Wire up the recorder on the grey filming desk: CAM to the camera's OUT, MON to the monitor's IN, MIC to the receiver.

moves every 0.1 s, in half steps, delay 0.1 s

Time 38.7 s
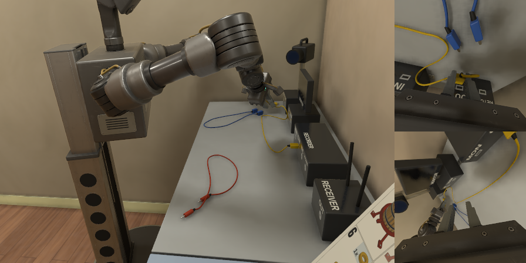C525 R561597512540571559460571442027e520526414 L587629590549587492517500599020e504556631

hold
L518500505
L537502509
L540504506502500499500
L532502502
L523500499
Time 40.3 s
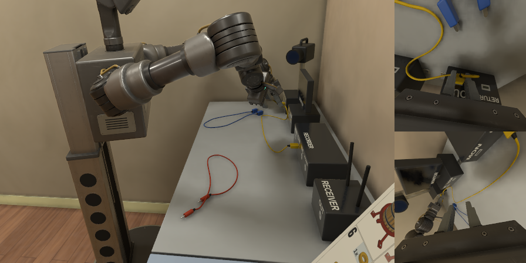C525 R561597512540571559460571442027e520526414 L597630591549587492517500599020e509557622

L532500494499500496500
L538500494
L538500494
R510506499 L535500493
hold
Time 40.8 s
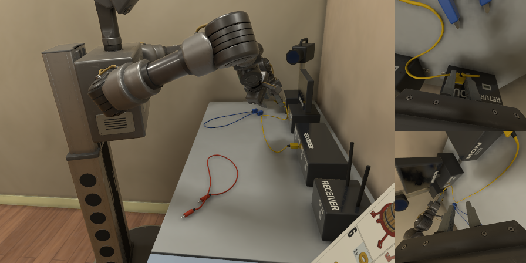C525 R560597512540571559460571442027e520526414 L598629591548587492517500599021e510557619

hold
hold
L518500496
L508500498499500496500
L502500499499500498500
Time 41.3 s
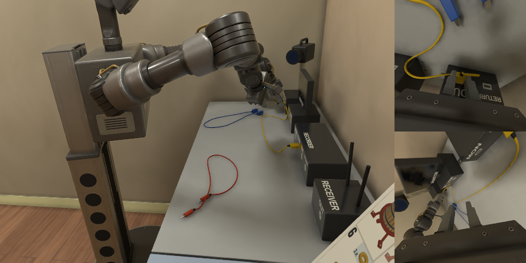C525 R560597512540571559460571442027e520526414 L598629591548587492517500599020e510557619

L497500499
hold
R501500502 L497500499
hold
hold
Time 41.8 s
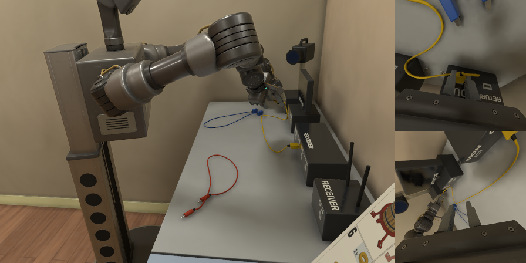C525 R561597512540571559460571442027e520526414 L598629591549587492517500599020e509557621

hold
L496500499501500502511
hold
hold
R497498499 L497498499
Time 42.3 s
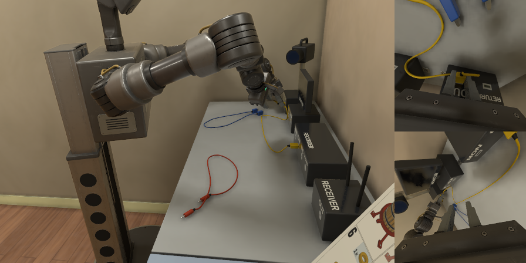C525 R561597512539571559460571442027e520526414 L598630591549587492516500599027e509557621

R498500492498500501509 L494486500500500500496
R496500480495500504500 L482466502
R492502469489500506500 L467448494500502500500
R487502460488500508500 L454442475503506503500
R485502454486500509500 L446448450506508506500e495452497
